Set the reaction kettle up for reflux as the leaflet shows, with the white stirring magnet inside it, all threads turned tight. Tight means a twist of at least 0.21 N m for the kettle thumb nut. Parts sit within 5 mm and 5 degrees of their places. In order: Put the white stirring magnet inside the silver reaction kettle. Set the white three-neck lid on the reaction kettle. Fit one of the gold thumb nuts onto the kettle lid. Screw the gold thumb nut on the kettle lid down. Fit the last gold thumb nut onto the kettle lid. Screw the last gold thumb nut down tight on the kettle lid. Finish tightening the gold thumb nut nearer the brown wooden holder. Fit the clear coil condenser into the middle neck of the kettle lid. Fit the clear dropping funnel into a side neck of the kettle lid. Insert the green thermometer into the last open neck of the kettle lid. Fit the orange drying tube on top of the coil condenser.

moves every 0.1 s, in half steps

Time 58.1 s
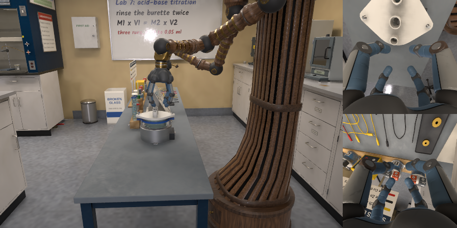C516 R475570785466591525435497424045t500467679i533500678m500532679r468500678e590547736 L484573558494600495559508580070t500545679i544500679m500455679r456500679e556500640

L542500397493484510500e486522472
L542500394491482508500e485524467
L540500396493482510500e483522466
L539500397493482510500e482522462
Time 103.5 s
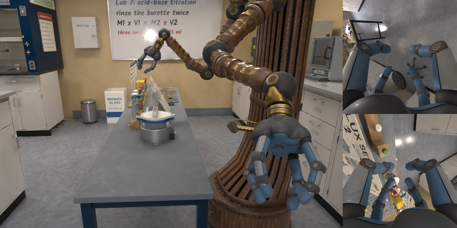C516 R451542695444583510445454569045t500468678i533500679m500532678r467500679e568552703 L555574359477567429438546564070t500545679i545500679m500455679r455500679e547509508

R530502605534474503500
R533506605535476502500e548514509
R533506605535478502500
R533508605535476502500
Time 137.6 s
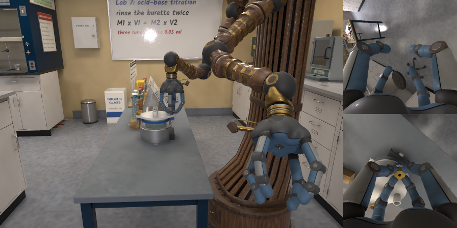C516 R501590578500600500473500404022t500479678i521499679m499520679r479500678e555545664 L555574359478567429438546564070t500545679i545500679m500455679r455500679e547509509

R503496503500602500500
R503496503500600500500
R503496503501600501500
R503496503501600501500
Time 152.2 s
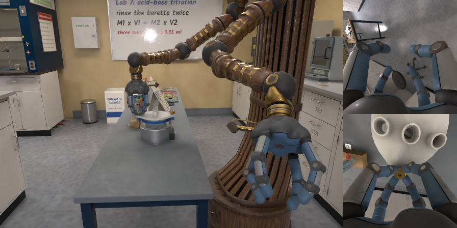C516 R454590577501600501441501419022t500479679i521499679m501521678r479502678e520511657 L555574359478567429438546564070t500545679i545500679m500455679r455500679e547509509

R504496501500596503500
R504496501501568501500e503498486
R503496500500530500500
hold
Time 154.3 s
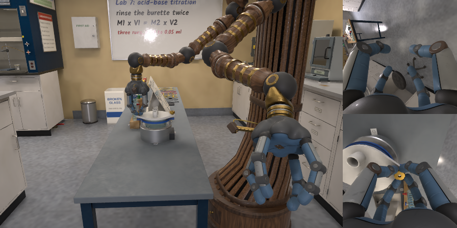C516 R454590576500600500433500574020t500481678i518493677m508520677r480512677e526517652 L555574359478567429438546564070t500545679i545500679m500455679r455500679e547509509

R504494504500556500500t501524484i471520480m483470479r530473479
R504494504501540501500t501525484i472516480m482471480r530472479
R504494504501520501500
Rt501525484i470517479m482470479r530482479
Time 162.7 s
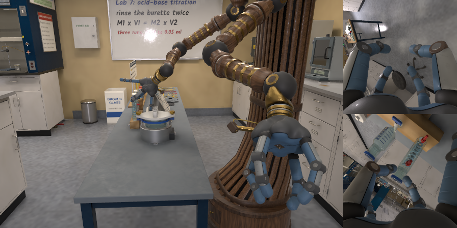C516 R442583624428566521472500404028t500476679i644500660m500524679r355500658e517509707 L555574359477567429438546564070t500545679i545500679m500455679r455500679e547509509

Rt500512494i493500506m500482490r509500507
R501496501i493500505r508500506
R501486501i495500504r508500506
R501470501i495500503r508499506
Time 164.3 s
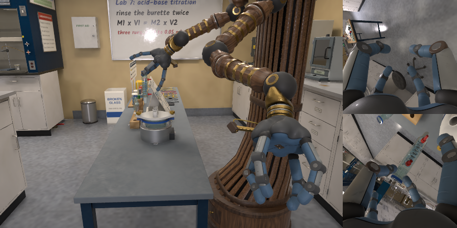C516 R463539598428566521473500404026t500477678i616500677m500523678r384500677e507496688 L555574359478567429438546564070t500545679i545500679m500455679r455500679e547509509

R564472428e492476412
R561482431e484444412
R556494437e486440418
R546508447e495456429
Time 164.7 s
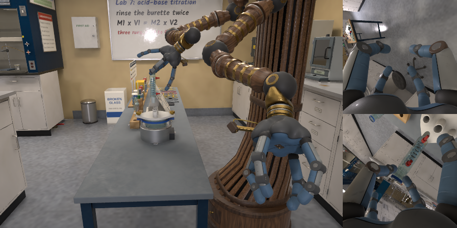C516 R477536581427565521472500404026t500477678i616500677m500523678r384500677e505487670 L555574359478567429438546564070t500545679i545500679m500455679r455500679e547509509

R530520465e498468449
R513520482e497474469
R501518496e497480483
R497514503e497486494
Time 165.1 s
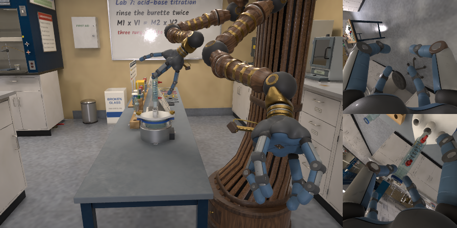C516 R479541577427565521472500404026t500477678i616500677m500523678r384500677e504481662 L555574359477567429438546564070t500545679i545500679m500455679r455500679e547509509

Re499492496
hold
hold
hold
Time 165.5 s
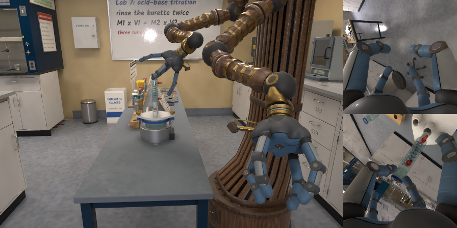C516 R479541577428566521472500404026t500477678i616500677m500523678r384500677e504480662 L555574359477567429438546564070t500545679i545500679m500455679r455500679e547509509

hold
hold
hold
R501496504
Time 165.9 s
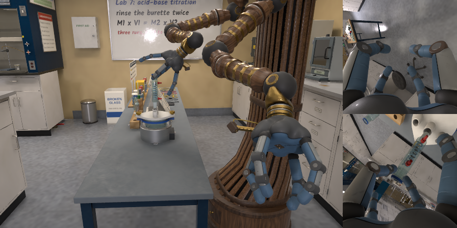C516 R479541577428566521472500404026t500477678i616500677m500523678r384500677e504480663 L555574359477567429438546564070t500545679i545500679m500455679r455500679e547509509

hold
hold
hold
R501502501
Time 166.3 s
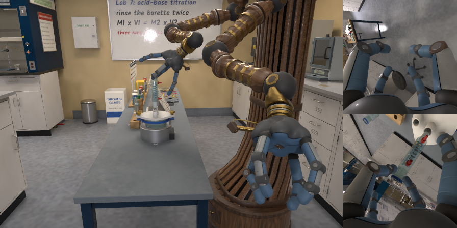C516 R479541577428566521472500404026t500477678i616500677m500523678r384500677e504480663 L555574359477567429438546564070t500545679i545500679m500455679r455500679e547509509

R501506501
R503508503e500496494
R501508504e499490493
R500508503e499492496
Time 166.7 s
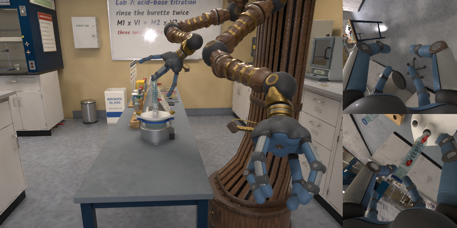C516 R478544577428566521472500404026t500477678i616500677m500523678r384500677e504479662 L555574359477567429438546564070t500545679i545500679m500455679r455500679e547509509

R503510503e500496494
R503508503e501498493
R503508503e501498493
R503508503e500496494
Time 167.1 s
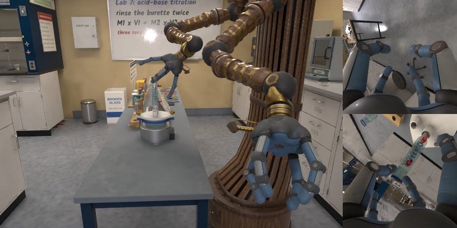C516 R478546577428566521472500404026t500477678i616500677m500523678r384500677e504478662 L555574359477567429438546564070t500545679i545500679m500455679r455500679e547509509

R503508503e500498494
R503508503
R503510503500498500500
R501510501
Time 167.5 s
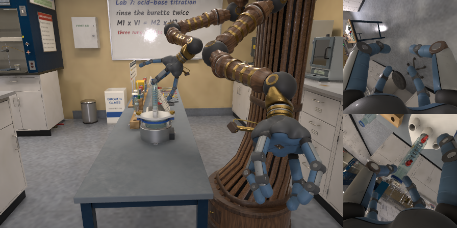C516 R478548577427566521473500404026t500477678i616500677m500523678r384500677e504479662 L555574359477567429438546564070t500545679i545500679m500455679r455500679e547509509

R501508501
R503508503
R503510503
R503510503
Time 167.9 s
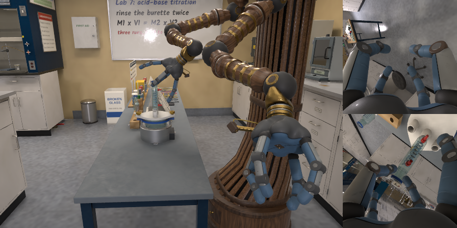C516 R478551577427566520473500404026t500477678i616500677m500523678r384500677e504480662 L555574359477567429438546564070t500545679i545500679m500455679r455500679e547509509

R503508503
R503506503
hold
hold
hold
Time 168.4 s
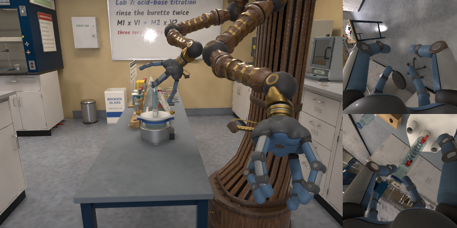C516 R478552577427566520473500404026t500477678i616500677m500523678r384500677e504481661 L556574359477567429438546564070t500545679i545500679m500455679r455500679e547509509

Rt500509495m501486493
Rt500504499m500495498
R503500503t500499500m500501500
Rt500499500m500501500
Rt500498500m500501500
Rt500498500m501502500
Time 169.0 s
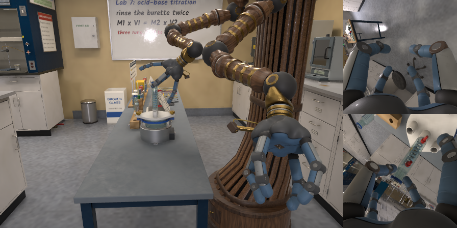C516 R478553577427566520473500404030t500475679i616500677m499525679r384500677e504481661 L555574359477567429438546564070t500545679i545500679m500455679r455500679e547509509

Rt500495500i504500498m501505500r496500498
Rt500493500i515500492m500508500r484500492
Ri517500491m500506500r483500491
Ri516500490r484500490
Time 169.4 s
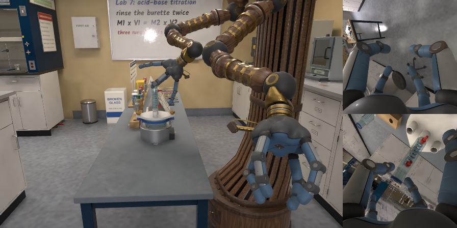C516 R478553577427566520473500404041t500469679i625500672m500531679r374500672e504481662 L555574359477567429438546564070t500545679i545500679m500455679r455500679e547509509

Ri514500490r487500490
Rt500499500i512500491r488500490
R506494500i509500493r491500493
R520482497
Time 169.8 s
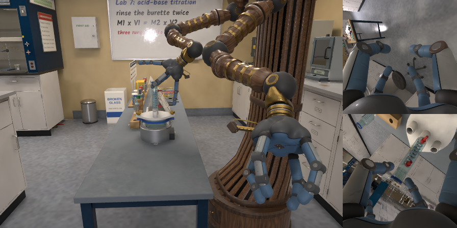C516 R479552577427566520473500404046t500467679i644500659m500532679r356500659e504481661 L555574359478567429438546564070t500545679i545500679m500455679r455500679e547509509

R535468493t500502500i502500498m500497500r498500498e497472477
R544452499496502499500t500503499m500496498r501500500e490442479
R544440510490504493500t500502500m500498500r500500499e484426496
R515452535482506487500t500503499m500496499r499500500e478448549
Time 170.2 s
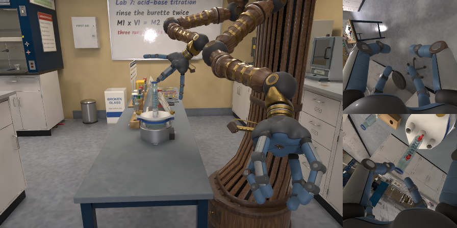C516 R486545576428567519473498404041t500469678i645500658m500530678r355500658e502470659 L555574359477567429438546564070t500545679i545500679m500455679r455500679e547509509

R478472561475508483500t500506497i494500505m500490496r502500502e477482604
R454486576470510479500t500500501i501500500m500500501r499500500e484504634
R449488579472510477500e493510639
R451492576472510477500t500497502r499500499e505518636
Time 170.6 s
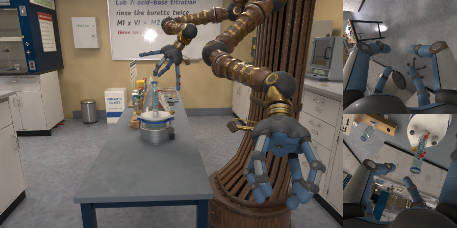C516 R480539591441580508465483408037t500471679i645500658m500527678r354500657e499469686 L555574359477567429438547564070t500545679i545500679m500455679r455500679e547509509

R454498573472512477500i501500499e513520630
R454502573475512477500m500501500
R453506572476512476500
R451512573478512474500
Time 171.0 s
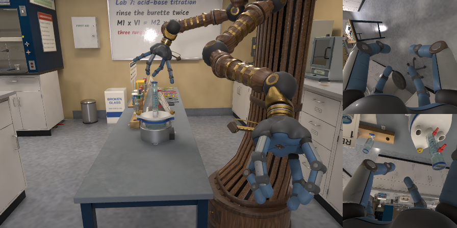C516 R470540606456590496453473416039t500470679i646500657m500529679r354500658e503474713 L556574359477567429438546564070t500545679i545500679m500455679r455500679e547509508

R451514576478514474500e536530588
R453514575478514474500e538528578
R453514575478512474500e539530568
R453516575479512473500
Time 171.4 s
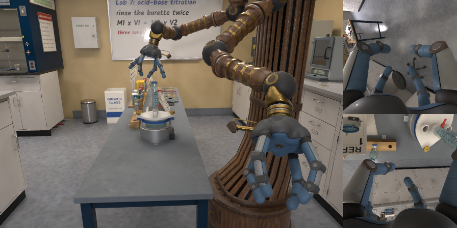C516 R460544621474595483439471426039t500470679i646500657m500529679r354500658e512481732 L555574359477567429438546564070t500545679i545500679m500455679r455500679e547509508

R453516575479514473500
R453516575479514473500
R453518575479514473500
R453524575480514474500e515522513
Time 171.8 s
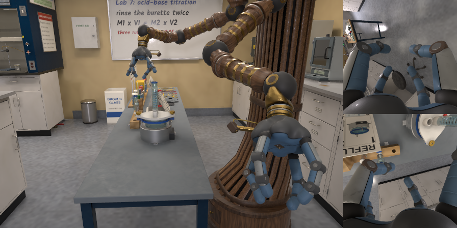C516 R449548637492595470426474438039t500470679i646500657m500529679r354500658e520488741 L555574359478567429438546564070t500545679i545500679m500455679r455500679e547509508

R453528575482514473500e507516501
R451532573485512470500
R453536572487512470500
R459538566489512472500
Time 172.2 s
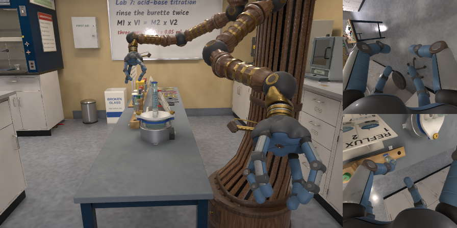C516 R439555652510590458416485448039t500470679i646500657m500529679r354500658e520491739 L555574359478567429438546564070t500545679i545500679m500455679r455500679e547509508

R461534561492510474500
R467544552493510479500e472516438
R479566535493508482500e475522429
R493580516497506486500
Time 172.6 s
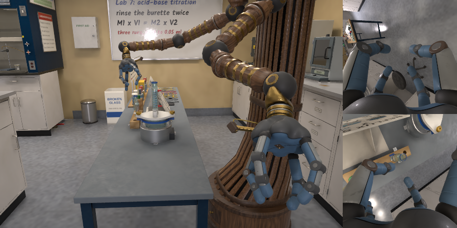C516 R432566663523583450411498455039t500470679i646500657m500529679r354500658e516495728 L555574359478567429438546564070t500545679i545500679m500455679r455500679e547509508

R501570499
R507548490
R506520494
R504504501
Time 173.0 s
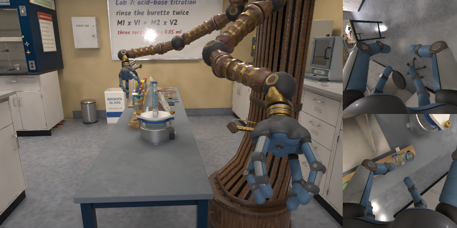C516 R432577662525583450410500456039t500470679i646500657m500529679r354500658e515498722 L555574359478567429438546564070t500545679i545500679m500455679r455500679e547509508

hold
hold
hold
hold
R503496500
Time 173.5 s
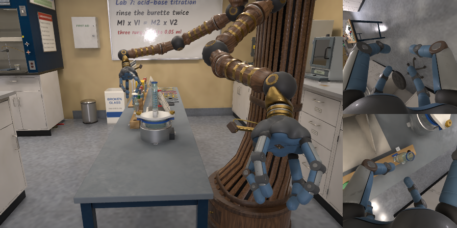C516 R432577662525583450410500456039t500470679i646500657m500529679r354500658e515498722 L555574359478567429438546564070t500545679i545500679m500455679r455500679e547509508

hold
hold
hold
R514510477t500501500m500499500
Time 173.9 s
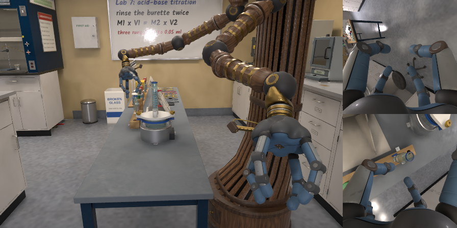C516 R432577661524583450410500456039t500470679i646500657m500529679r354500658e515498722 L555574359477567429438546564070t500545679i545500679m500455679r455500679e547509508

R527520454
R531522446
R527518454t500503500m500497500e503514486
R521514465t500505500m500495500e500508486
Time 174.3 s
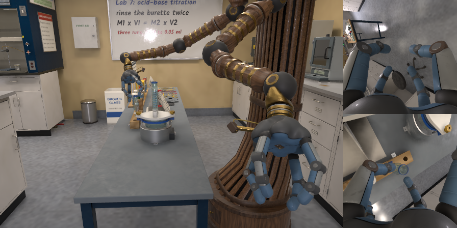C516 R438582650525583450410500456035t500473679i646500657m500527679r354500658e517503721 L556574359477567429438546564070t500545679i545500679m500455679r455500679e547509508

R516510476t500505500m500494500e497506486
R510506487t500505500m500494500
R504500496t500505500m500494500
Rt500505500m500494500
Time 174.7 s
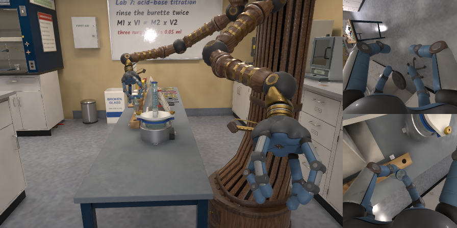C516 R439583647525583450410500456024t500478680i646500657m500522680r354500658e518504721 L555574359477567429438546564070t500545679i545500679m500455679r455500679e547509508

Rt500503498i499500501m500495497
Rt500507495i495500505m500488492r505500505
Rt500511493i492500506m500482489r508500506
R503498503t500512493i492500506
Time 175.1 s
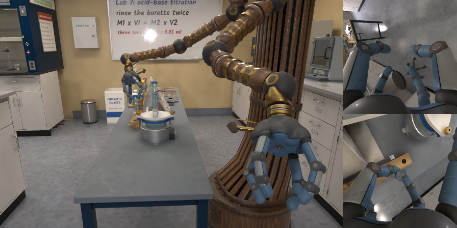C516 R439583647525583450410500456022t500479678i642500661m500520678r357500661e518504721 L555574359478567429438546564070t500545679i545500679m500455679r455500679e547509508

Ri492500506r510500508
Ri492500506r506500504
Ri492500505r503500502
R503492503i492500505r502500501
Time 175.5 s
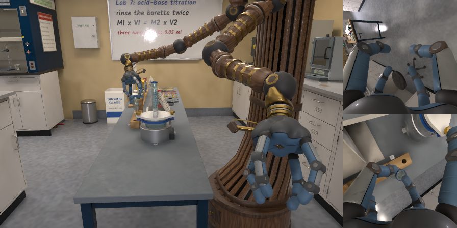C516 R439583647525583450410500456021t500480678i630500670m500520678r370500670e518504721 L555574359477567429438546564070t500545679i545500679m500455679r455500679e547509508

R503482503i492500505r505500503
R501464501i492500505
R503446500i491500505r505500503
R506430494
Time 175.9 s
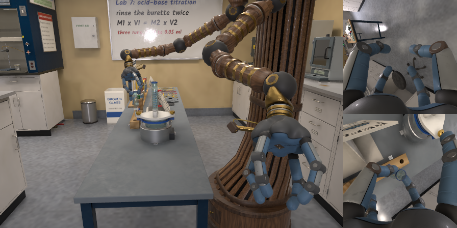C516 R439574647524583450410500456021t500480678i620500675m500520678r375500673e518503723 L555574359477567429438546564070t500545679i545500679m500455679r455500679e547509508

R509420483i496500502r503500502e486470508
R512418463i497500501
R516426442
R522436425499498499500i498500501r500500499
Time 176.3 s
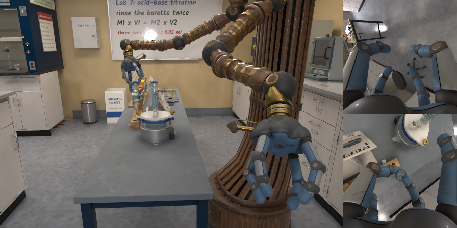C516 R442558636524583450410500456021t500480678i616500677m500520678r377500675e516498725 L556574359478567429438546564070t500545679i545500679m500455679r455500679e547509508

R525446414e478482466
R525452408r501500500e476482459
R522454408r505500502e476482453
R523452407e475480449
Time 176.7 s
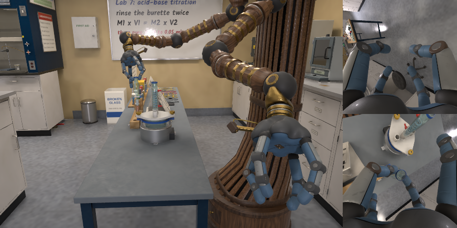C516 R447547616525583451410501456021t500480678i616500677m500520678r380500675e511494718 L555574359478567429438546564070t500545679i545500679m500455679r455500679e547509508

R523452407r505500502e475478446
R522452408
R519452408
R519452408
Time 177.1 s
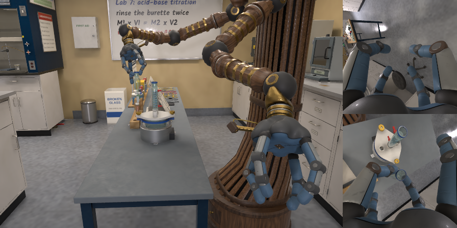C516 R451537594525583451410501456021t500480678i616500677m500520678r383500676e506489706 L555574359478567429438546564070t500545679i545500679m500455679r455500679e547509508

R519450408499498501500e478468429
R511454411e478462423
R493458419e479460416
R492472435e486470426
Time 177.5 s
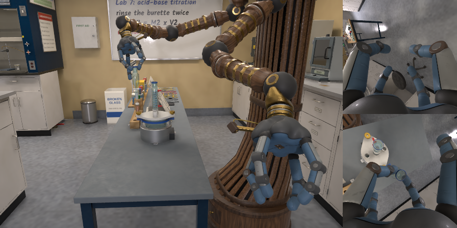C516 R451528575526583451411501455021t500480678i616500677m500520678r383500676e502482691 L556575359478567429438546564070t500545679i545500679m500455679r455500679e547509509

R506490452
R534514469m499483490r501500501
R567534482
R584542491
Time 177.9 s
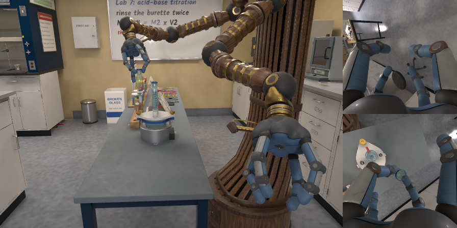C516 R460533568525583451411500455021t500480678i616500677m500520678r384500677e503484687 L555574359477567429438546564070t500545679i545500679m500455679r455500679e547509509

R582538492e514540520
R571534492e511528514
R558528493
R542518497
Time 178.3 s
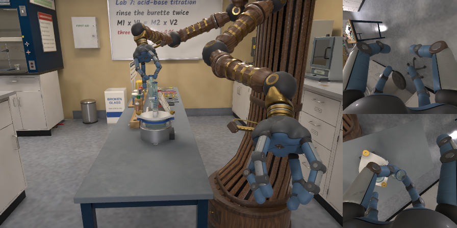C516 R475540566525583450411500455021t500480678i616500677m499520678r384500677e506492693 L556574359477567429438546564070t500545679i545500679m500455679r455500679e547509509

R528512500
R516504502
hold
R503498503
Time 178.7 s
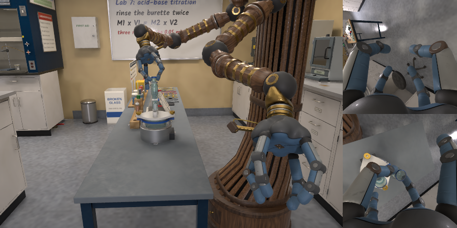C516 R477542566525583450411500455021t500480678i616500677m499520678r384500677e507494694 L555574359477567429438546564070t500545679i545500679m500455679r455500679e547509509

hold
hold
R503500503
R503504503
